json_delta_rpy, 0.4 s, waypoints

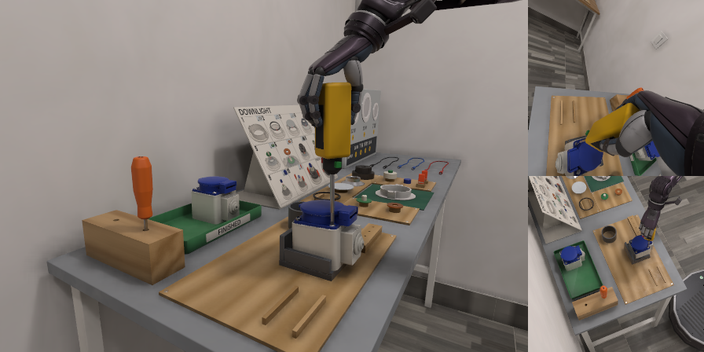R 312 -368 255, -4 -3 -100, 88 47 -5, 37, tips 13 14 105, 16 64 105, 3 65 106, -11 65 103, -23 60 92. Base. Camera 268 138 283, 28 -93 -23, -96 -29 0

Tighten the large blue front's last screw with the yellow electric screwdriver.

{"arm": {"position": {"x": -0.3, "y": 0.0, "z": 3.1}, "rotation": {"roll": 0.1, "pitch": 0.0, "yaw": -1.0}, "grip": 0.28, "thumb": {"thumb_x": -2.0, "thumb_y": 21.2, "thumb_z": -5.0}, "index": {"index_x": 1.0, "index_y": -11.0, "index_z": -2.0}, "middle": {"middle_x": -0.4, "middle_y": -7.7, "middle_z": -1.5}, "ring": {"ring_x": 1.6, "ring_y": -4.4, "ring_z": -1.2}, "little": {"little_x": 0.1, "little_y": -0.1, "little_z": 0.0}}, "base": {"forward": -0.1, "left": 0.0, "turn_left": 0.0}}
